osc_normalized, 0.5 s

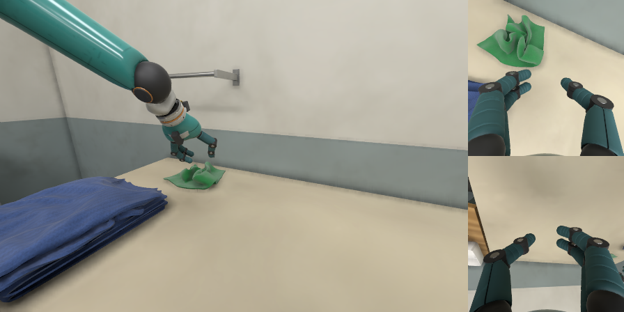R 426 -170 963, 29 25 -92, -53 85 7, 34, tips 0 -26 146, 12 25 147, -12 25 146. L 553 421 933, 63 14 -76, 40 -90 16, 47, tips 0 33 146, 12 -31 147, -12 -32 147. Base. Head 34 17. Camera 185 53 1088, 79 54 -30, 56 -83 0

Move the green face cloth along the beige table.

[0.002, 0.001, -0.002, 0.000, 0.000, 0.000, 0.47, 0.000, 0.000, 0.000, 0.000, 0.000, 0.000, 0.000, 0.000, 0.000, 0.085, 0.385, -0.084, 0.132, -0.032, -0.005, 0.23, 0.000, 0.000, 0.000, 0.000, 0.000, 0.000, 0.000, 0.000, 0.000, 0.000, 0.000, 0.000, 0.000, 0.000]
